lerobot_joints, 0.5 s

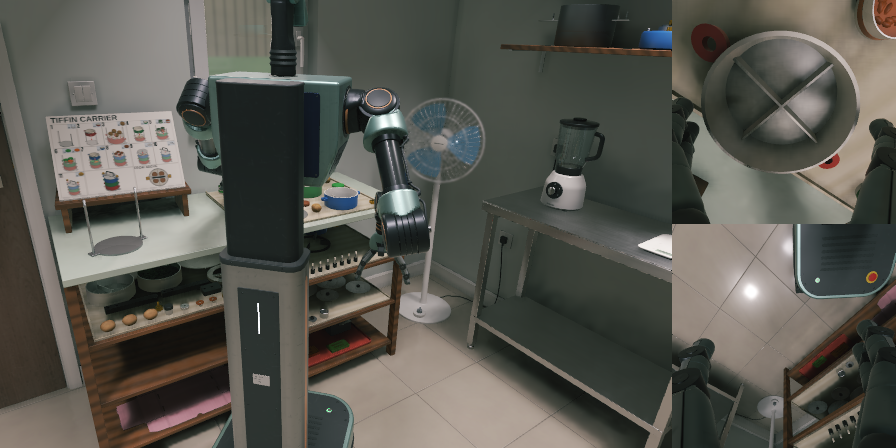R joints -50 17 139 11 -87 -77, 161 -268 794, 0 0 -100, 0 100 0, 126, tips 0 -75 146, 12 74 147, -12 74 147. L joints 41 15 59 12 -101 76, 608 367 869, -1 -1 -100, -11 -99 1, 126, tips 0 87 139, 12 -86 140, -12 -86 140. Torso joints 742. Base. Camera -1072 -365 1465, 91 18 -38, 21 -98 3
{"right_j1.pos": -50.5, "right_j2.pos": 17.5, "right_j3.pos": 139.0, "right_j4.pos": 11.1, "right_j5.pos": -87.3, "right_j6.pos": -76.9, "right_grip.pos": 100, "right_thumb_x.pos": 0.0, "right_thumb_y.pos": -74.9, "right_thumb_z.pos": 145.6, "right_index_x.pos": 11.5, "right_index_y.pos": 73.7, "right_index_z.pos": 146.7, "right_middle_x.pos": -11.5, "right_middle_y.pos": 73.7, "right_middle_z.pos": 146.7, "left_j1.pos": 41.0, "left_j2.pos": 14.8, "left_j3.pos": 58.7, "left_j4.pos": 11.6, "left_j5.pos": -100.9, "left_j6.pos": 76.2, "left_grip.pos": 100, "left_thumb_x.pos": 0.0, "left_thumb_y.pos": 86.6, "left_thumb_z.pos": 138.6, "left_index_x.pos": 11.5, "left_index_y.pos": -85.7, "left_index_z.pos": 140.0, "left_middle_x.pos": -11.5, "left_middle_y.pos": -85.7, "left_middle_z.pos": 140.0, "t1.pos": 741.5, "forward.pos": 0.0, "left.pos": 0.0, "turn_left.pos": 0.0}

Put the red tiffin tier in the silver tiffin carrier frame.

{"right_j1.pos": -50.5, "right_j2.pos": 17.5, "right_j3.pos": 139.0, "right_j4.pos": 11.0, "right_j5.pos": -87.2, "right_j6.pos": -76.9, "right_grip.pos": 100, "right_thumb_x.pos": 0.0, "right_thumb_y.pos": -74.9, "right_thumb_z.pos": 145.6, "right_index_x.pos": 11.5, "right_index_y.pos": 73.6, "right_index_z.pos": 146.8, "right_middle_x.pos": -11.5, "right_middle_y.pos": 73.6, "right_middle_z.pos": 146.8, "left_j1.pos": 40.8, "left_j2.pos": 14.6, "left_j3.pos": 56.8, "left_j4.pos": 11.3, "left_j5.pos": -98.3, "left_j6.pos": 75.9, "left_grip.pos": 100, "left_thumb_x.pos": 0.0, "left_thumb_y.pos": 86.5, "left_thumb_z.pos": 138.6, "left_index_x.pos": 11.5, "left_index_y.pos": -85.6, "left_index_z.pos": 140.1, "left_middle_x.pos": -11.5, "left_middle_y.pos": -85.6, "left_middle_z.pos": 140.1, "t1.pos": 741.5, "forward.pos": 0.0, "left.pos": 0.0, "turn_left.pos": 0.0}
